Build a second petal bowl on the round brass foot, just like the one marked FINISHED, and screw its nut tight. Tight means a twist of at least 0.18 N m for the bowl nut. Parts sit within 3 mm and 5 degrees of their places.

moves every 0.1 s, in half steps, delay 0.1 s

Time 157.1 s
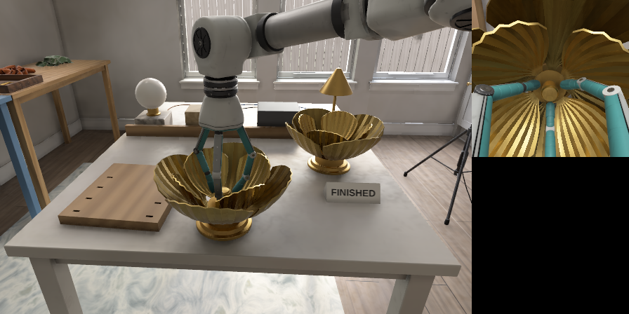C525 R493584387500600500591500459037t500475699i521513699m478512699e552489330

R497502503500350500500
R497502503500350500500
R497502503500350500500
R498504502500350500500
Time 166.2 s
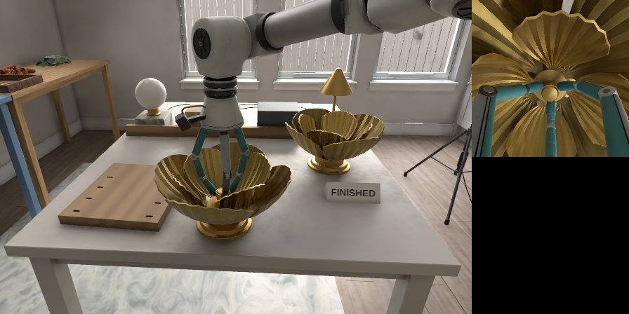C525 R493584387500600500502500600024t500481699i516509699m485510699e552487331

R498502502498648500500i483490493
R497502503500650500500t500514495m518487492e511490478
R497502503500650500500t500516495i480488492m520485491
R497502503500650500500t500518494i478487491m523484490
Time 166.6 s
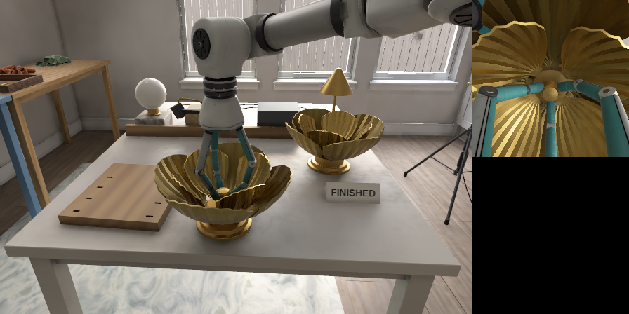C525 R493584387500600500579500562023t500482698i515509699m485510699e552488331

R497502503500650500500t500519493i477486490m523484489
R497502503500650500500
R497502503500650500500t500518494i478486490
R497502503500650500500
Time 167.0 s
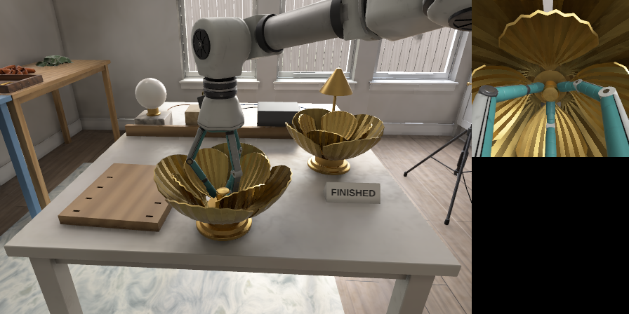C525 R493584387500600500598500478023t500482698i515509699m485509699e552489330

R497502503500650500500t500519494i476485490m525484489e513486476
R497502503500650500500
R499502504500648500500
R499502504500648500500
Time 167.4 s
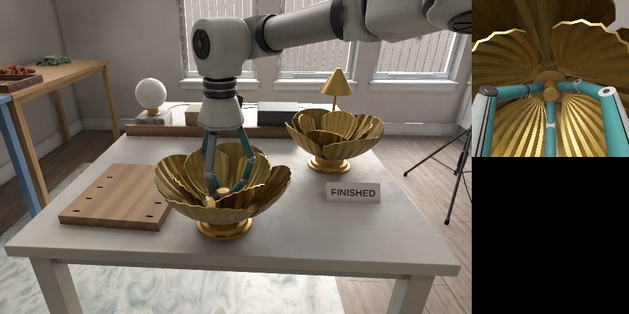C525 R493584387500600500545500410023t500482698i516509699m485509699e552490330

R499502504500650500500t500518494m523484490
R499502504498650500500
R499502504498650500500
R500502502500650500500
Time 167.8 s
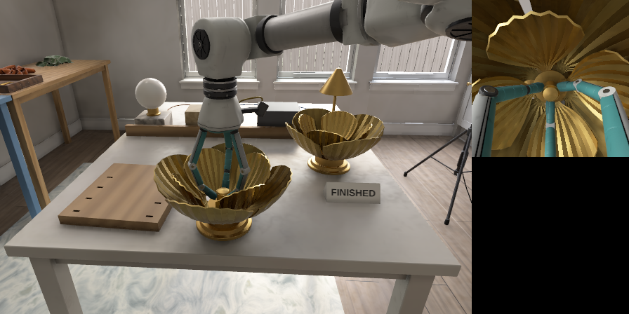C525 R493584387500600500459500409023t500482698i515509699m485509699e552492329

R498502502500650498500i477486490m523485490
R498502502500650500500e513486476
R498502502498650500500
R498502502500650500500
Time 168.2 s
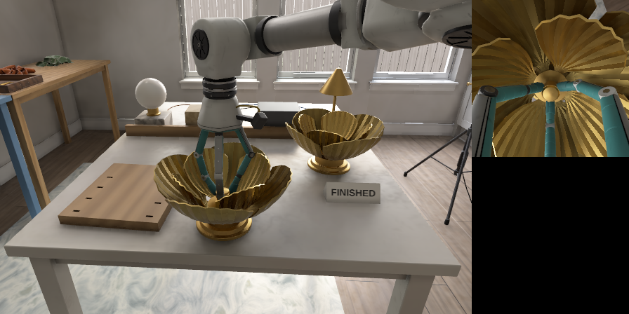C525 R493584388500600500403500475023t500482698i516509699m485509699e552493329

R498502502500650500500
R498502502500640500500
R498502502500600500500
hold
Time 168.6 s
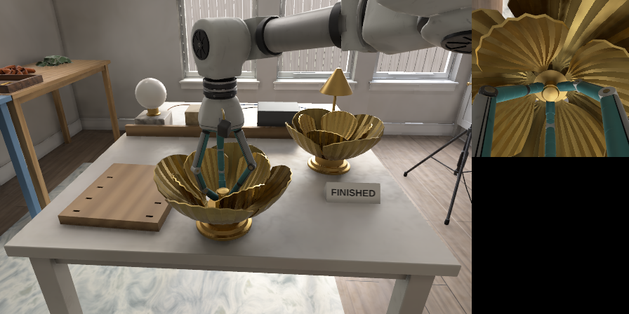C525 R493585388500600500415500552023t500482698i515509699m485509699e552494328

R498502502500518500500
hold
hold
R498504502498498500500t500513496i482489493m518488493
R497504503498488500500t500505499i494496498m506496498
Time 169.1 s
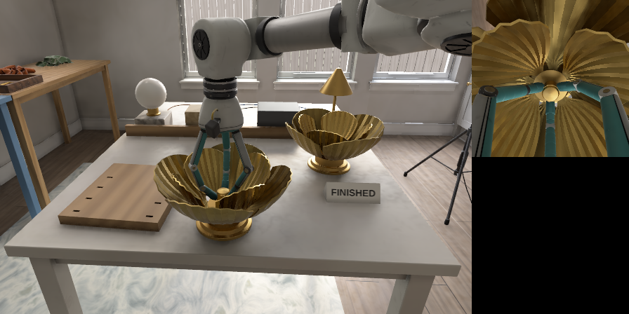C525 R493585388500600500419500559023t500482698i515509699m485509699e552494328

R497504503500448500500t500499500i501500500m499500500
R498504502500402500500t500499500i501501500m499501500
R500504502500368500500t500499500i502501500m499501500
R499502504500354500500t500498500i502500500m499501500
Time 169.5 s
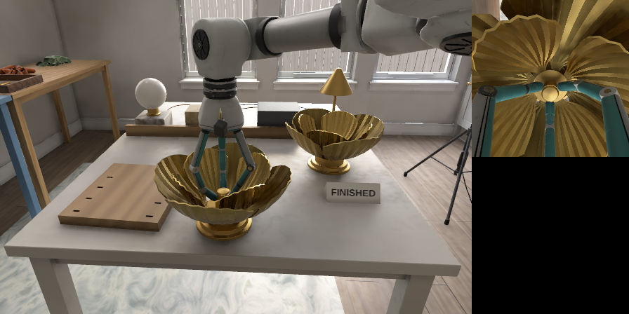C525 R493585387500600500404500527027t500480699i517511699m483510699e552494328

R499502504500352500500t500497500i503501500m498502500e515470485
R497502503500350500500m498502500
R497502503500350500500t500498500i502501500m497502500
R498502502500350500500t500498500i502501500
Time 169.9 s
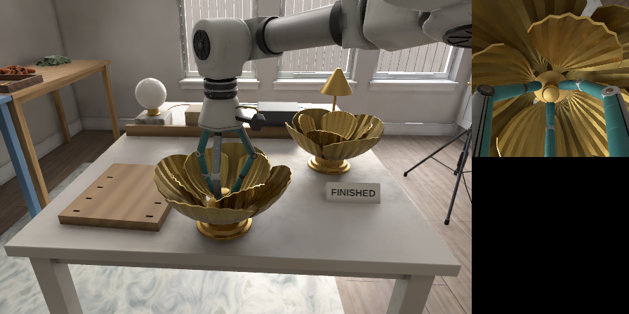C525 R493585388500600500418500443033t500477699i520512699m480512699e552492329

R500502502500350500500
R498502502500350500500t500499500
R498504502500350500500t500499500
R497504503500352500500t500499501
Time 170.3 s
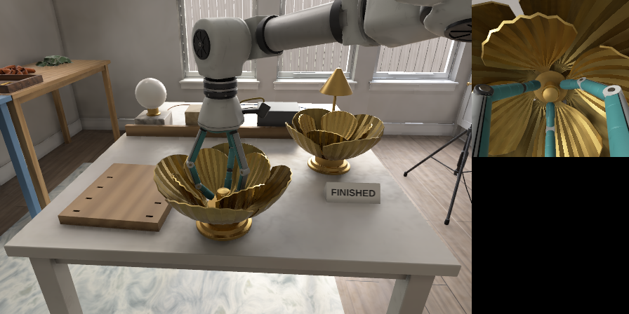C525 R493585387500600500493500400037t500475699i522512699m479513699e552491330

R499502504500352500500
R499502504500350500500e514474483
R498502502500350500500
R498504502500350500500
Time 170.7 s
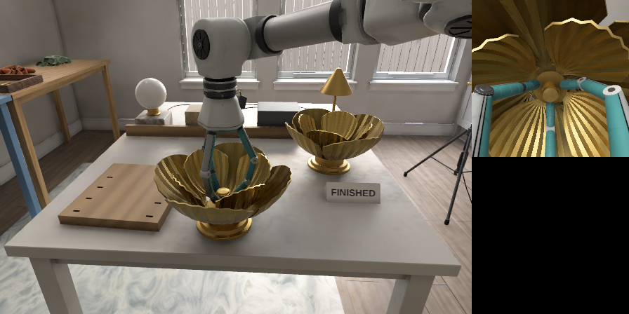C525 R493585387500600500573500431038t500474700i522512699m479513699e552490331

R498504502500350500500
R500502502500350500500
R499502504500350500500
R497502503500350500500
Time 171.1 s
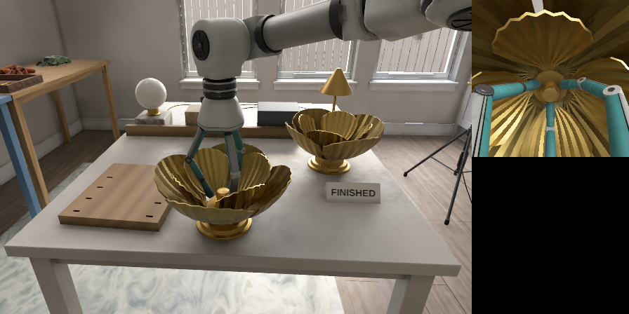C525 R493585387500600500599500513038t500474700i522512699m479513699e552489331

R497504503500350500500
R498502502500350500500
R498502502500352500500e512476484
R498502502498352500500
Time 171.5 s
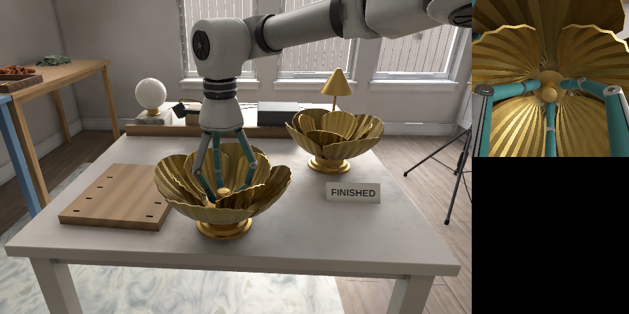C525 R493585388500600500552500585038t500474700i522512699m479513699e552488331

R497502503498350500500
R497504503498358500500
R498504502500400500500
R498502502500448500500
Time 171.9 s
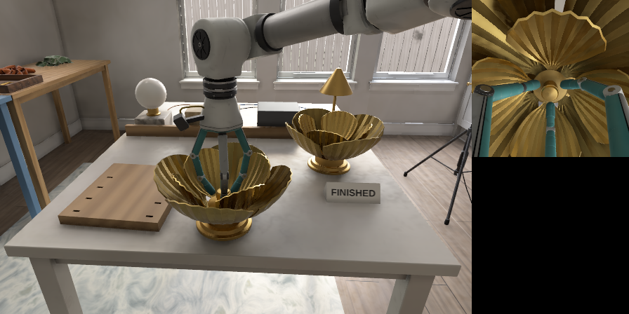C525 R493585388500600500469500595038t500474700i522512699m479513699e552487332

R500502502500482500500
hold
hold
hold
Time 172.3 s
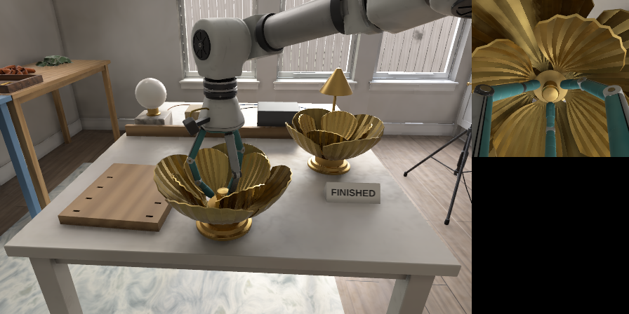C525 R493585387500600500456500590038t500474700i522512699m479513699e552486332

R497502503t500503500i499499500m502499500
R496500501500502500500t500505500i497498500m504498500
R496500501500504500500t500505500m504498500
R498502502500512500500t500505500i497498500m504498500
R497502503500552500500t500504500i497498501m503498501
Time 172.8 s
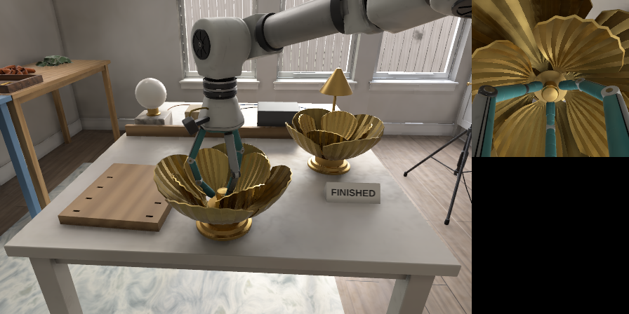C525 R493584387500600500459500591028t500480700i519510699m483511699e552486332

R497504503500598500500i497498501m503498500
R497504503500632500500t500505498i496498498m504496498
R498504502498646500500t500513496i488493495m513491495
R498502502500648500500t500516494i483491493m518488492
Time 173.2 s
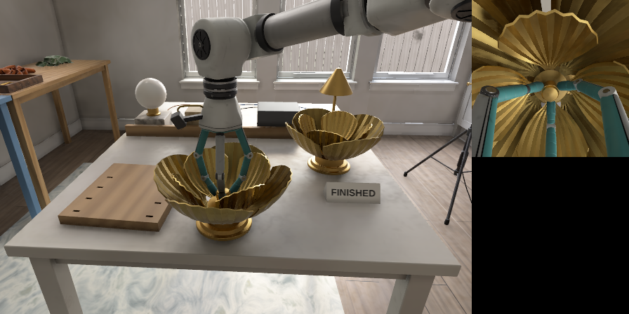C525 R493585387500600500523500597025t500482699i516509699m484511699e552488331

R497502503500650500500t500515495i485491494m517488493e510488480
R497502503500650500500m515488493
R497502503500650500500i484490494m516487493
R497502503500650500500
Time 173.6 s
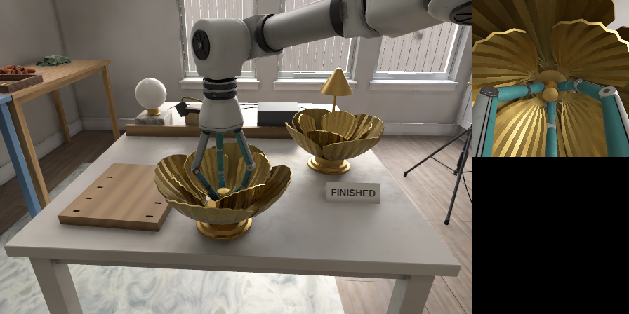C525 R493585387500600500590500543023t500482699i516509699m485511699e552488331

R497502503500650500500
R497502503500650500500
R497502503500650500500
R497502503500648500500
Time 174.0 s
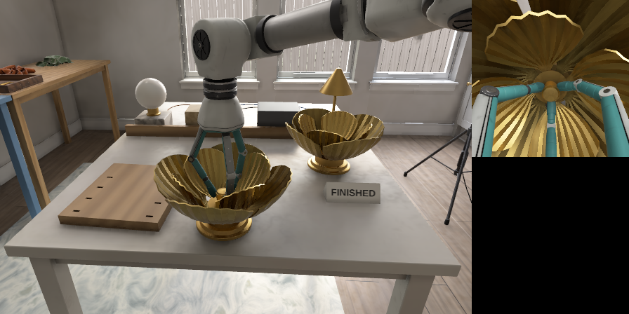C525 R493585387500600500590500457023t500483699i516509699m485511699e552490330

R497502503500648500500
R499502504500650498500m516486493e513488478
R499502504500650498500
R499502504500650500500
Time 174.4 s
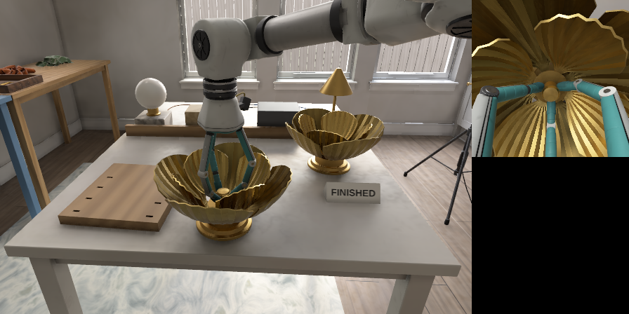C525 R493585387500600500524500403023t500483699i516509699m485510699e552491330

R500502502500650500500
R500502502500650500500
R498502502498650500500
R498502502498650500500
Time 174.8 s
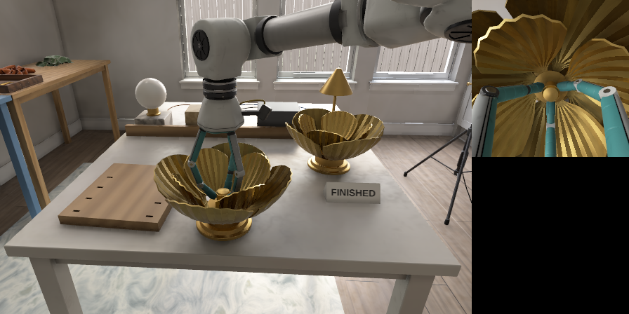C525 R493585388500600500440500420023t500483699i516509699m485510699e552492329

R498502502500650500500
R498502502500648500500e513486476
R498502502500648500500
R498502502500650500500
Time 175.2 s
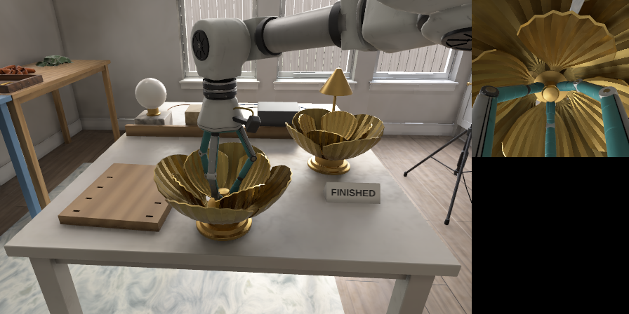C525 R493585388500600500400500496023t500482699i516509699m485510699e552493329

R498502502500642500500
R498502502500600500500
R498502502500552500500
hold
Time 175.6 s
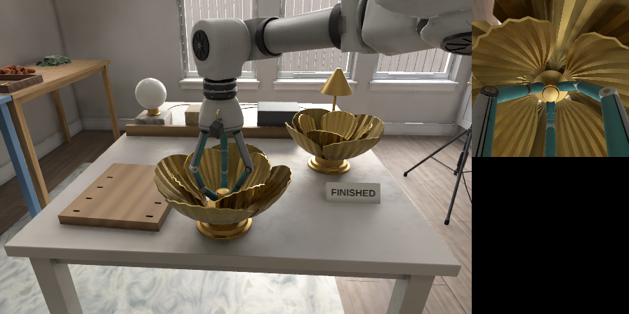C525 R493585387500600500418500557023t500482699i516509699m484510699e552494328

Ri485490494m518487492
hold
Rt500511497i489492496m513490495
Rt500504499i496497499m504497499
R497504503500490500500t500499500i500501500m499500500
R497504503500448500500t500499500i501501500m499500500
R497504503498400500500t500499500i502501500m499500500
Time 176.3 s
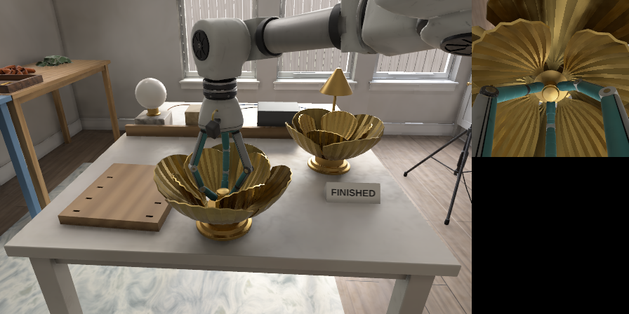C525 R493585387500600500417500555027t500481699i517510699m483510699e552494328

R499504504498368500500t500498500i502501500m498501500
R499504504500354500500t500495500i504502500m496502500
R500504502500352500500t500495500m496502500
R498502502500350500500e516470483
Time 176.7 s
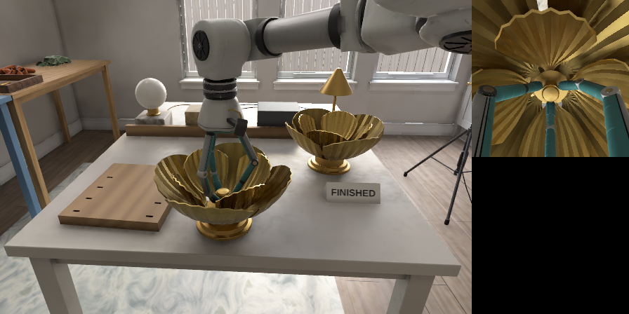C525 R493585388500600500401500483034t500476699i520512699m480512699e552493329

R498502502500350500500t500499500
R497502503500350500500
R498504502500350500500
R498502502500352500500
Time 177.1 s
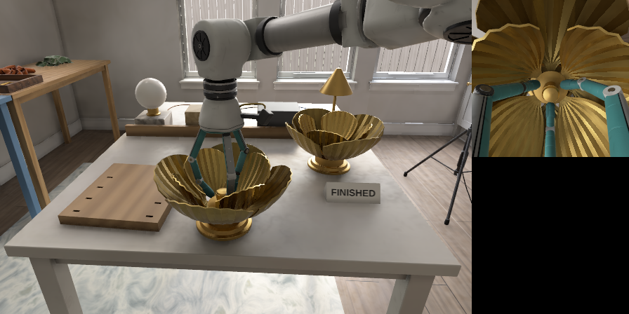C525 R493585388500600500451500413038t500474699i522513699m478513700e552492330

R500502502500352500500
R499502504500350500500
R499502504500350500500
R497504503500350500500
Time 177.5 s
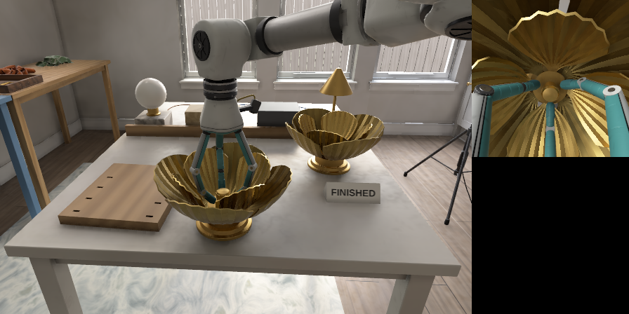C525 R493585388500600500537500407038t500474699i522513699m478513700e552491330

R498504502500350500500e514474483
R498504502500350500500
R499502504500350500500
R498502502500352500500
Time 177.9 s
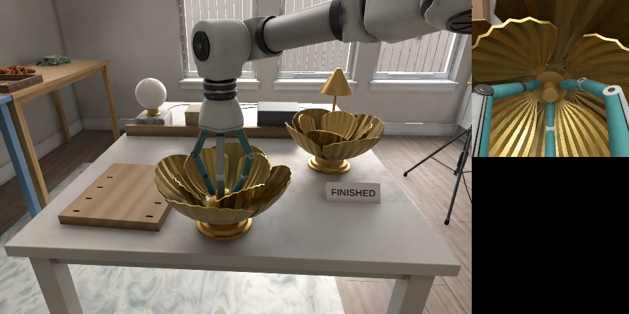C525 R493585388500600500595500470038t500474699i522513699m478513700e552489331

R498502502500352500500
R498502502500350500500
R498502502500350500500
R497502503500350500500
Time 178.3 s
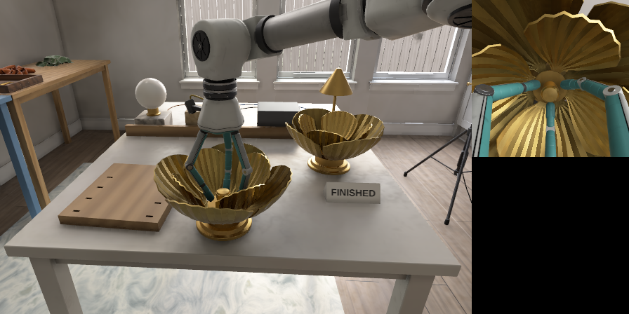C525 R493585387500600500584500555038t500474699i522513699m478513700e552488331

R497502503500350500500
R497502503500350500500
R500504502498352500500e511478486
R500504502498360500500
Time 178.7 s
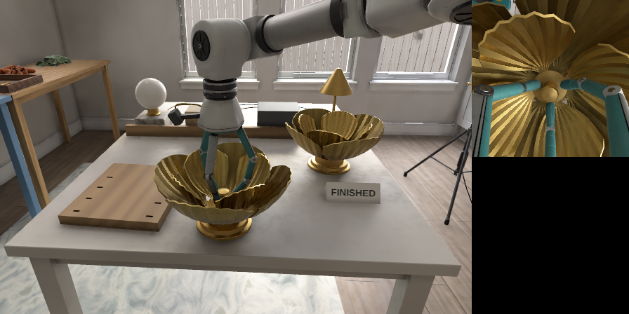C525 R493585388500600501510500600038t500474699i522513699m478513700e552487331

R500504502500400500500
R498502502500446500500
hold
R497502503
